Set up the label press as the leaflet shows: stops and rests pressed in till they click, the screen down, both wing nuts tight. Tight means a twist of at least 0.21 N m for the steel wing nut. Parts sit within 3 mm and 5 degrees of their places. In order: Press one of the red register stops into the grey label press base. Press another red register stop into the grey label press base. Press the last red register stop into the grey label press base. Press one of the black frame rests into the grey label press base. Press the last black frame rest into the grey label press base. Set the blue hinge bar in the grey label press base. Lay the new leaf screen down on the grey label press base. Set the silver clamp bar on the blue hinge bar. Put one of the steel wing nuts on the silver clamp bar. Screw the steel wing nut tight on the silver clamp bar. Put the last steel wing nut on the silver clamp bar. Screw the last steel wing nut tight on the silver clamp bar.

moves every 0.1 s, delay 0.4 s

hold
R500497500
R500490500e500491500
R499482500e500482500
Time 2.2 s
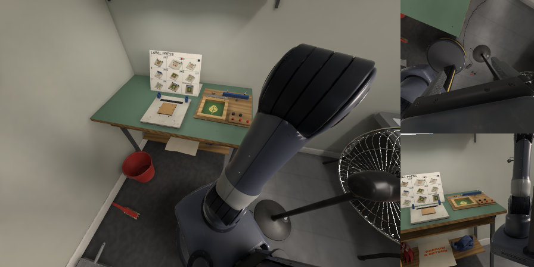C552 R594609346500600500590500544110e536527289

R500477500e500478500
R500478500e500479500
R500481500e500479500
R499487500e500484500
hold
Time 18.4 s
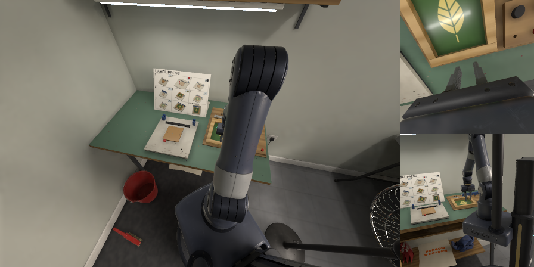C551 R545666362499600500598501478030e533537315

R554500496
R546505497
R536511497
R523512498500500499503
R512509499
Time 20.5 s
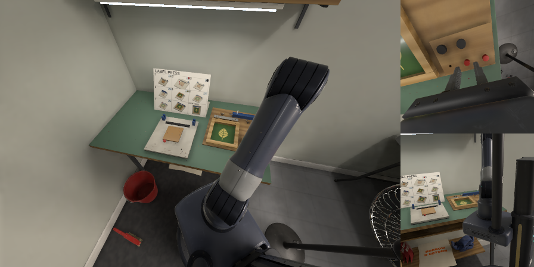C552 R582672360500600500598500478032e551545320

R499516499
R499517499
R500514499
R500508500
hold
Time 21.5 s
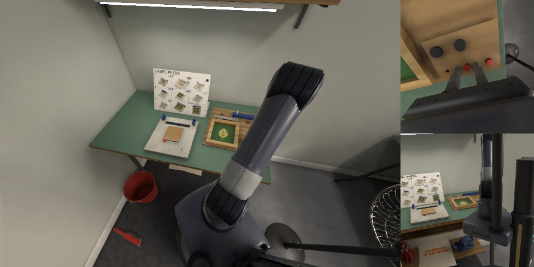C552 R581680360500600500598500478032e554549324

hold
hold
hold
hold
R499492499
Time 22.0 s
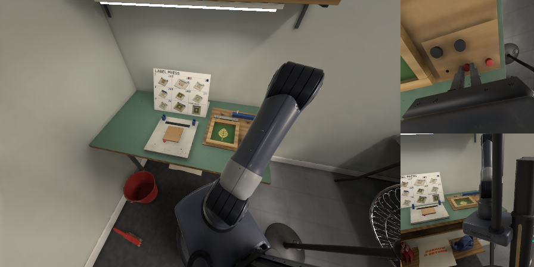C552 R581680360500600500598500478015e554549324

R498485499
R495477500
R490473501
R477477502
R463484502
R454492503
R449497504
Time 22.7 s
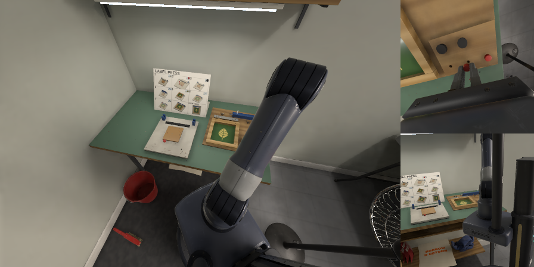C552 R579671360501600500597500478015e549544320

R446500504
R445500504
R446500504
R447500504
R446500504
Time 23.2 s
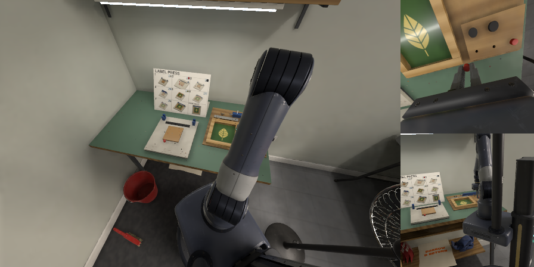C552 R555667363501600500597499478015e535539318

R446499505
R446499505
R446500505
R446500505
R447500504
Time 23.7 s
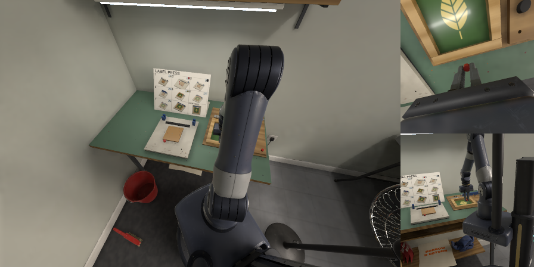C551 R530666363501600500597499477015e526537316

R446500504
R446500505
R446500505
R446500505
R448501505
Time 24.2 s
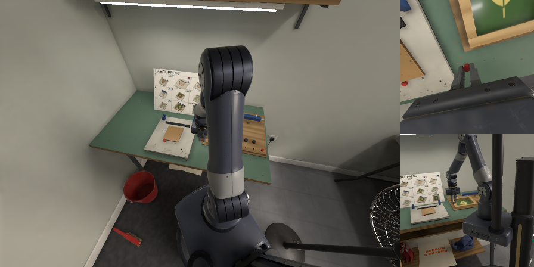C551 R500666366501600500597499477015e512539317

R452504505
R463512503
R472518502
R484517502
R493511501
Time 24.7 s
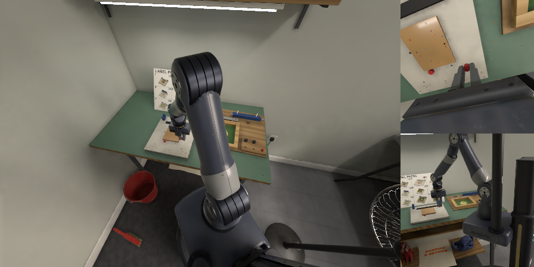C551 R472667369501600500597499477015e498544320

R498506500
R499503500
hold
hold
hold
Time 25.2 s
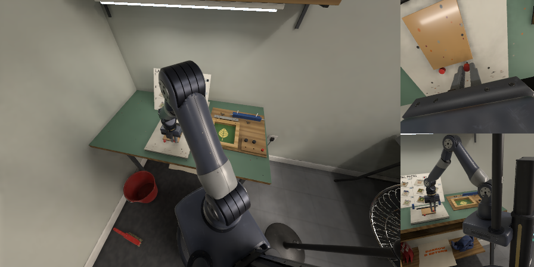C551 R464674370501600500597499477015e491549325

hold
hold
R502499499
hold
hold
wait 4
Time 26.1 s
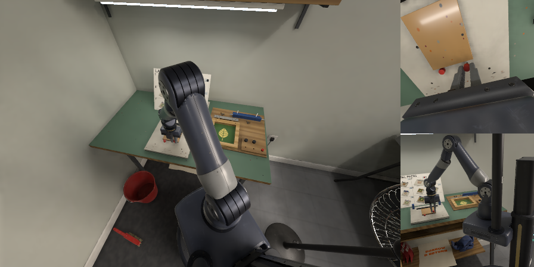C551 R464675370501600500597499477015e491549325

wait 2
R501501499
R501503499
R501504499
R501505499
R501505500
R501505500
R501505500
R501506500
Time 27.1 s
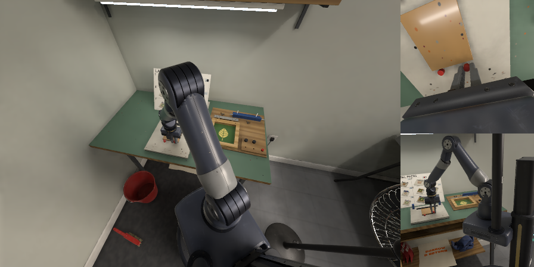C551 R464677370501600500597499477015e491550326

R501507500
R501508500
R501508500
hold
R501500500
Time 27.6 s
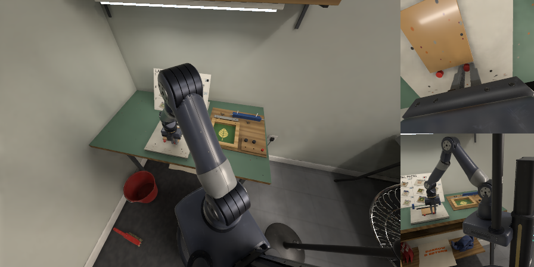C551 R464679370500600500597500477015e490552327

hold
hold
hold
hold
hold
hold
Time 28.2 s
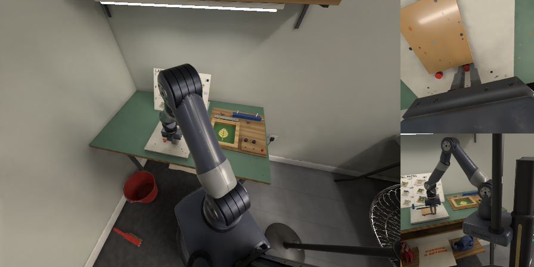C551 R464679370501600500597500477015e490552327

R501500499500500500515
R501500499500500500510
hold
R500499500
R500498500
R501491500
R503482499
R508475498500501500500
R514472498500504500500
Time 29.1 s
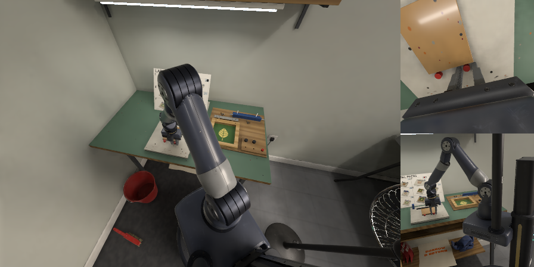C551 R464680370501600500597499477025e490552327

R528478497500510500500
R543486496500516500500
R552493496500520500500
R556497495500521500500
R557499494500522500500
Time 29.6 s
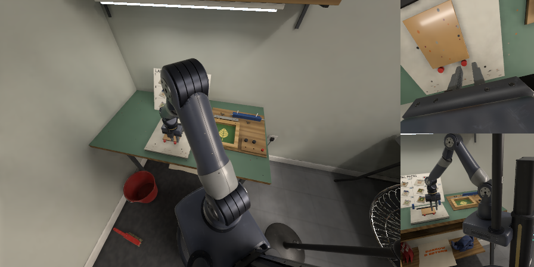C551 R468669369501600500596500473025e497544321

R557500494500522500500
R556500495500522499500
R556500495500522499504
R557500494500522500500
R557500495500522500500
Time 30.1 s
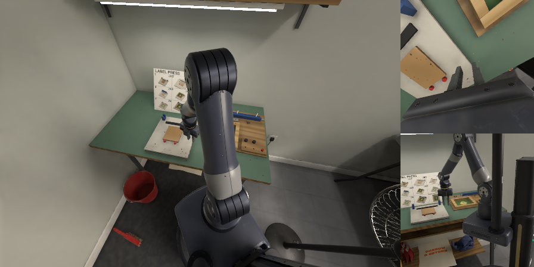C551 R497666366500600500579500439025e512539317

R557500495500522499500
R557500495500521499500
R556500495500521499500
R557500495500522499500
R557500495500522499504
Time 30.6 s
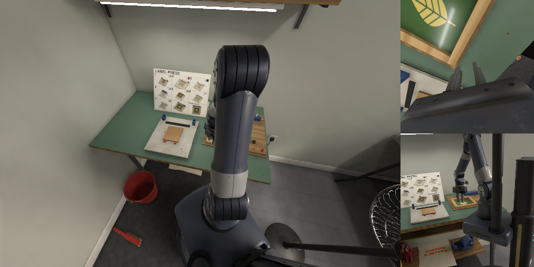C551 R527666363499600500547500412029e526537315

R557500495500521499503
R557500495500521499500
R557499496500521499500
R557499496500517499500
R556501495500511499500
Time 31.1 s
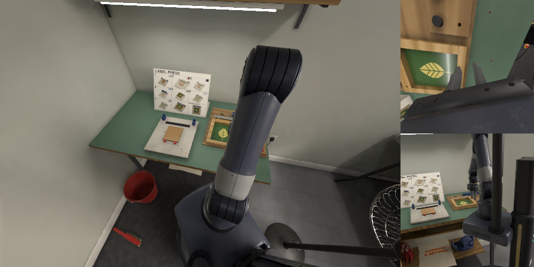C551 R558666359499600500508500400033e541538314

R549506496500505499500
R540511497
R526511498
R513509499
R506506500
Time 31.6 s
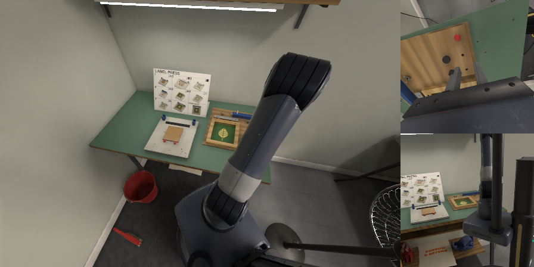C552 R583667359500600501479501402032e551544317

R503504500
hold
hold
hold
hold
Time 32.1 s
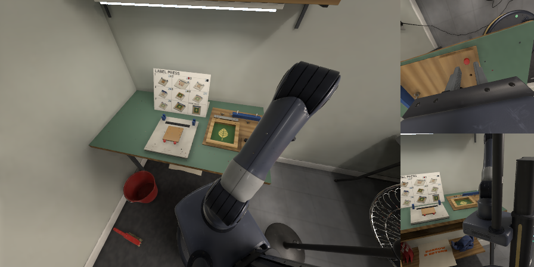C552 R593672358500600500479500402032e557547319

hold
R498500500
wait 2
R499499499
hold
R499501500
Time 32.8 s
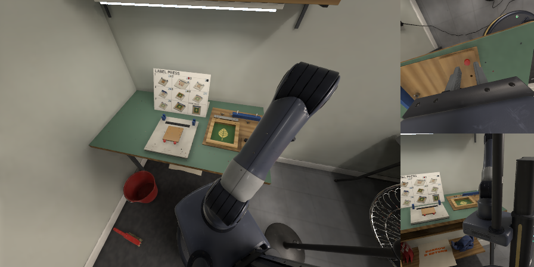C552 R593673358501600500479501402032e557547319

R500508500
R501515500
R501517500
R500515499
R499508499
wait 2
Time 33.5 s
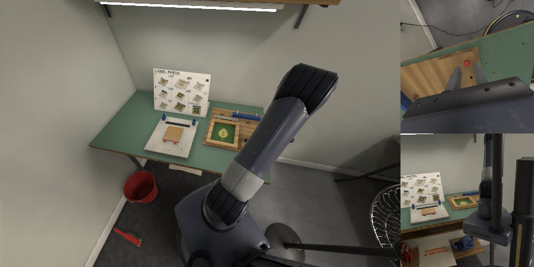C552 R593677358500600500479501402032e559550322

R500499500500500500468
hold
hold
hold
hold
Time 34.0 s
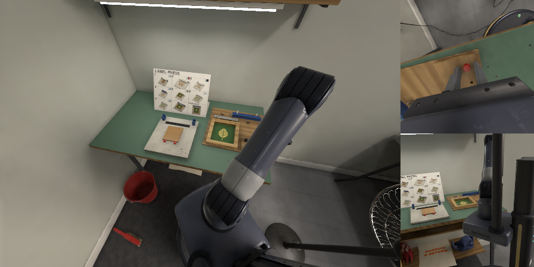C552 R593680358501600500479501402031e560551322

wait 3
R499493500
R498485500
R495477500
R490474502
R477477505
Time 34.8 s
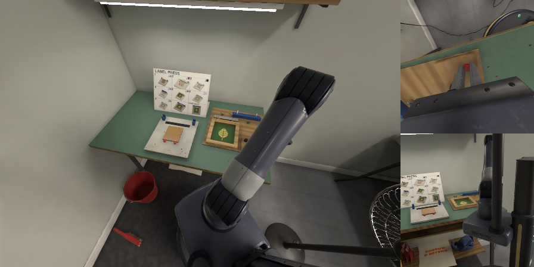C552 R593680358500600500479500402015e560551322

R464484508
R454491510
R449497511
R447499512
R446500512
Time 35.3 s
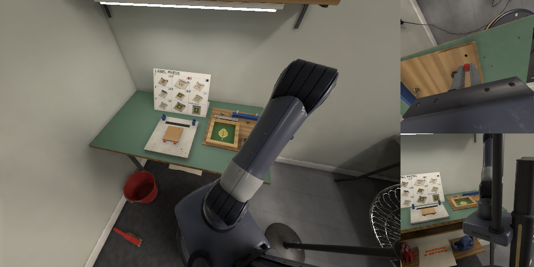C552 R586668360501600500479501402015e550543318

R447500512
R447500512
R447500512
R447500512
R448500512
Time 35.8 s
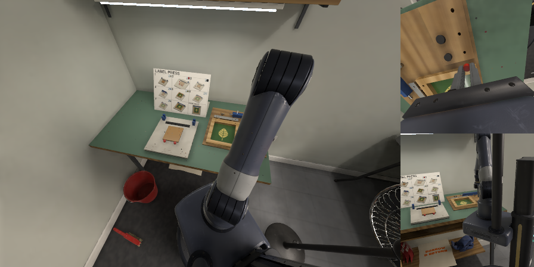C552 R558667366501600500479501402015e536540320

R447500512
R447499512
R447500512
R447500513
R447500512
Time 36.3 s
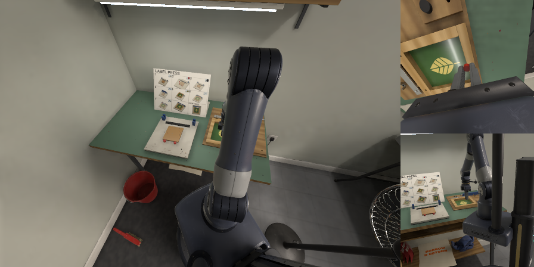C551 R534666371501600500478501402015e526540321

R447499512500500501500
R448499512
R447500512
R448500512
R448499512
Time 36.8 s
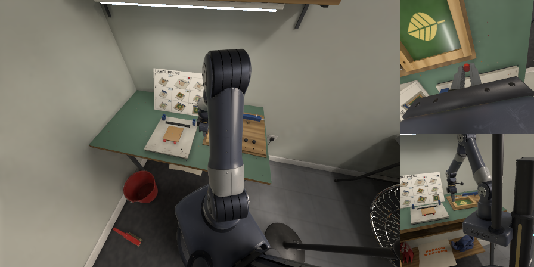C551 R505666378501600500478501402015e513543324

R448499512
R448500512
R448500512
R450500511
R454503510
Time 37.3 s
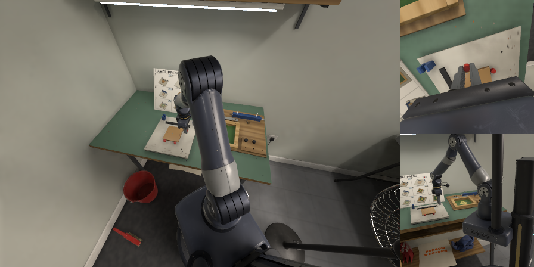C551 R476666385501600500478501402015e498550329

R463511508
R473518506
R484517504
R493511502
R498505500
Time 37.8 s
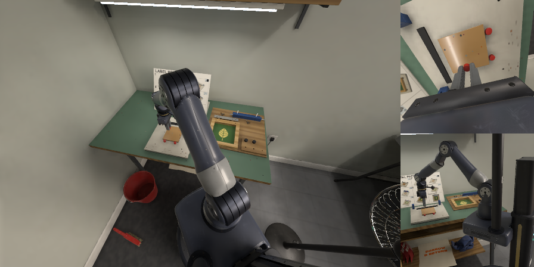C551 R449668392501600500478501402015e485561334

R499502500
hold
hold
hold
hold
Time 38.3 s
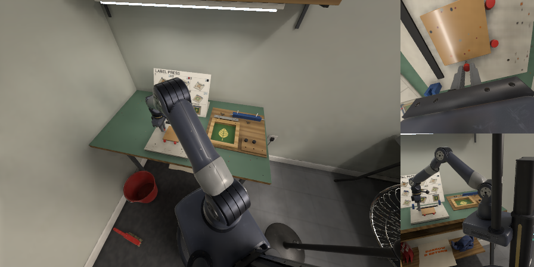C551 R443674394501600501478501402015e481566336

hold
R503499499
hold
hold
hold
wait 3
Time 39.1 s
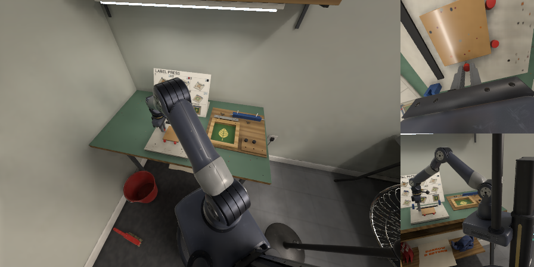C551 R443675394501600501478501402015e481566336

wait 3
R501501500
R502504500
R502505500
R502505499
R501505499
R501504500
R501505500
R501506500
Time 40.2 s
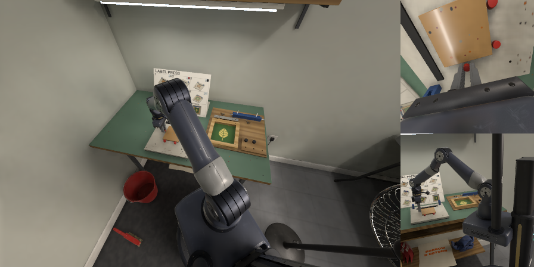C551 R444676394501600501478501402015e481567337

R501507500
R501508499
R501508499
hold
hold
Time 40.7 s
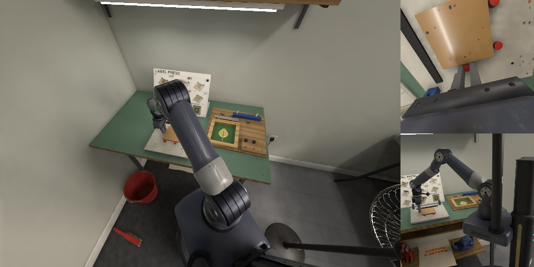C551 R444678394501600501478501402014e480568338

R501504499
R501502499499500500515
R501502499499500500511
hold
R501500500
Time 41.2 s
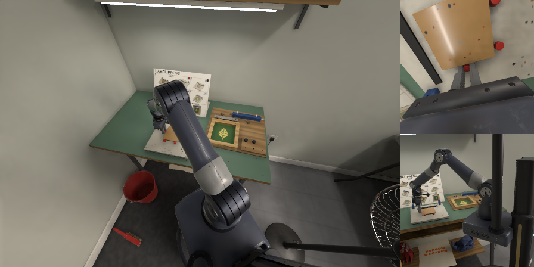C551 R443679394501600501478501402014e480569338

R501498500
R502491499
R503482499
R507474499
R513470498
R528476495
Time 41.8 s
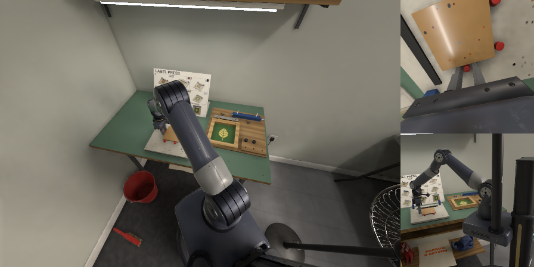C551 R444679394501600500478500402025e481568337

R542485494
R551493493
R555497492
R557499492
R558499492
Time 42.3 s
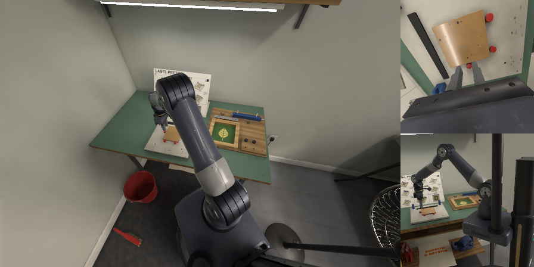C551 R453667392501600500478500402025e489557333

R557499492
R557499492
R557500491
R557500491500500499506
R555499492
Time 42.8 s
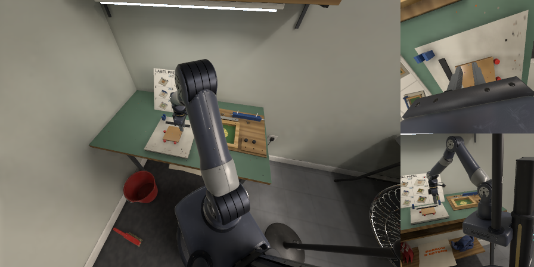C551 R482666388500600500478500402025e504548330

R556499492500500499504
R557500492
R556500492500500500503
R555499492
R556499492500500499503
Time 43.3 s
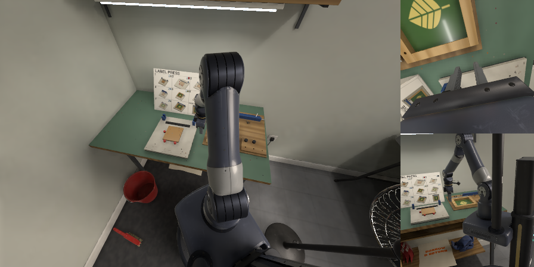C551 R513666383500600500478500402031e519544327

R557500492
R556500492
R557500492
R554501492
R548505493
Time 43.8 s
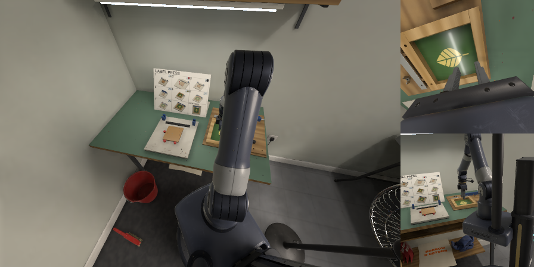C551 R543666378500600500478500402037e534543324

R540509494500500499504
R525511497
R513509498
R506506499
R503503500
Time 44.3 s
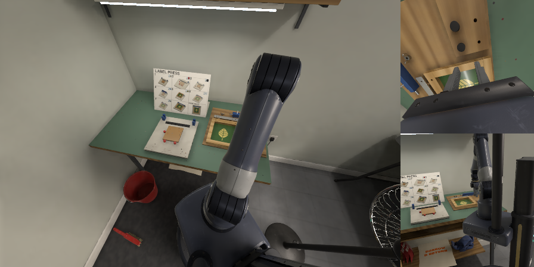C552 R567668377500600500479500402037e544546327

hold
hold
R499500499500500500503
hold
R500499499500500500494
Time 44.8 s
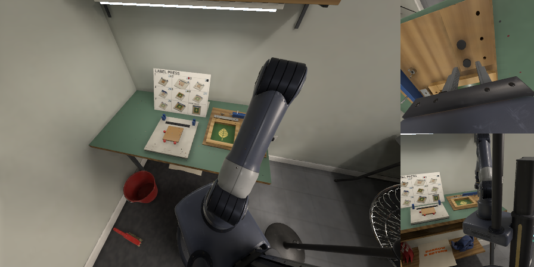C552 R573672376501600500479500402041e546549328

hold
hold
hold
hold
R499500500
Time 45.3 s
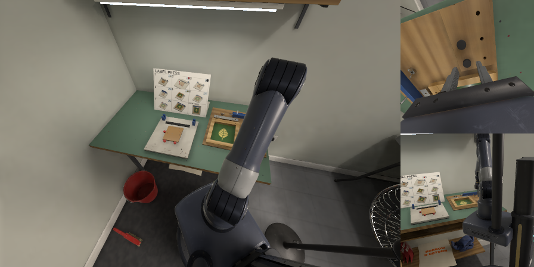C552 R573672376501600500479500402038e546548328

R498500500
hold
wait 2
R500509500
R500517500
R499518500
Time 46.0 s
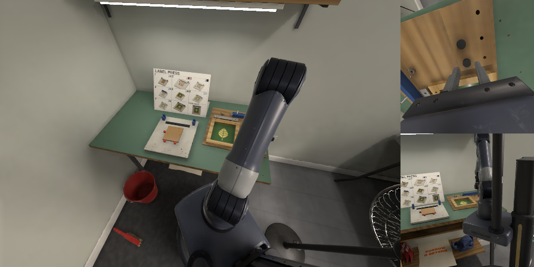C552 R573672376501600500479500402038e546548328

R499515500
R500508500
hold
hold
R500500499501500500462
hold
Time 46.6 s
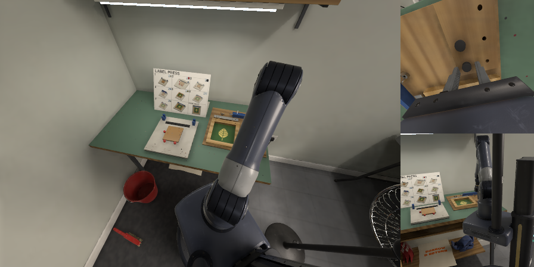C552 R572680376501600500479500402038e548553332

hold
hold
hold
hold
hold
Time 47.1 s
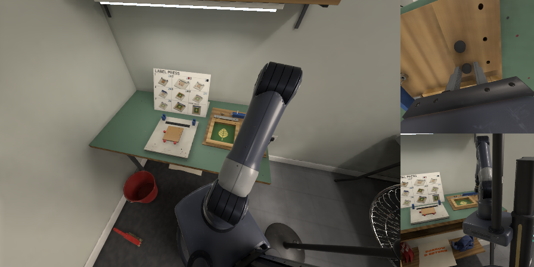C552 R573680376501600501479501402022e548553332

hold
R499492500
R498484500
R495476499
R489473497
R475477495
R461484494
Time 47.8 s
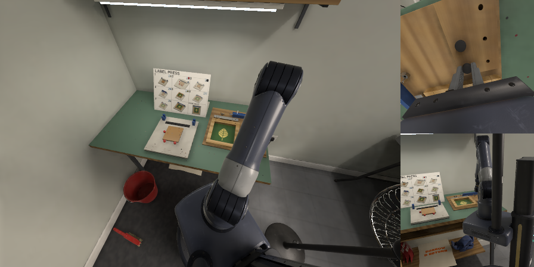C552 R572677376501600501479501402021e547551330

R452492493
R448497491
R445499491
R445500491499500501500
R445500491
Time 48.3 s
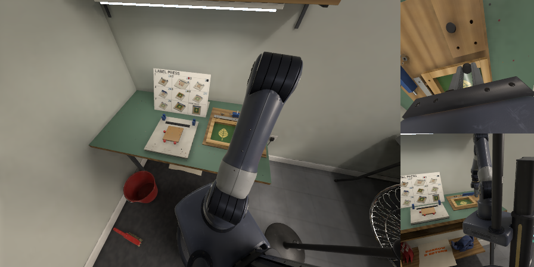C552 R557667374502600501479501402021e537543324

R446500491
R446500491
R445500491
R445500491
R445499492
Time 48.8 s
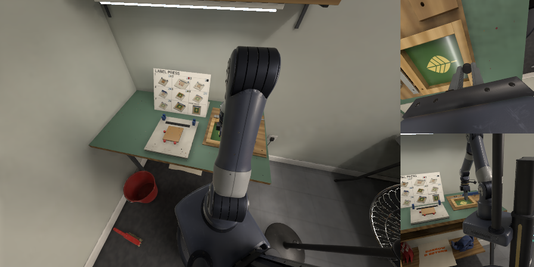C551 R531666367502600500478500402021e526538318

R445499492
R445500492
R448501492
R451503493
R459511494
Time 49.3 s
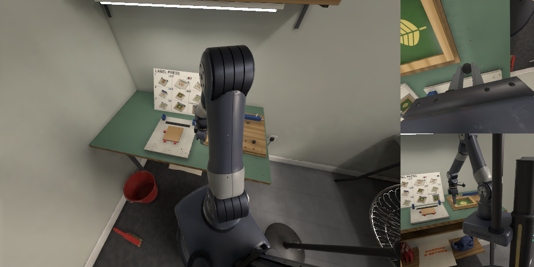C551 R501666363502600500478500402021e512538316

R470518496
R482518498
R491513499
R497507499
R499503500
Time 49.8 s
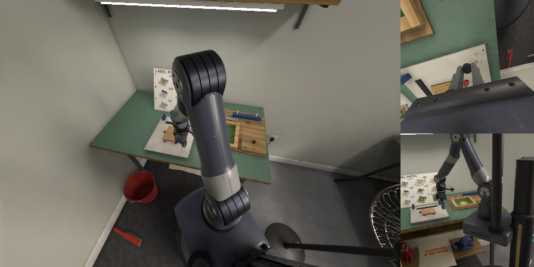C551 R478671360501600500478500402021e499542318

hold
hold
hold
hold
hold
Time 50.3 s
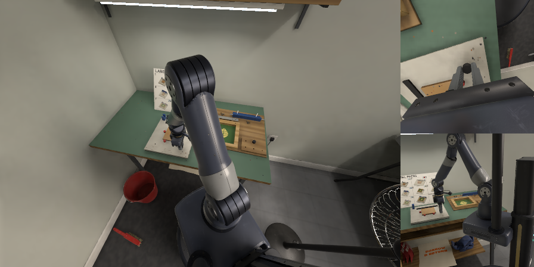C551 R475675360501600500478500402021e497544320

R502499499
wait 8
R500501500
R500503500
R500505499
R500505499
R500505499
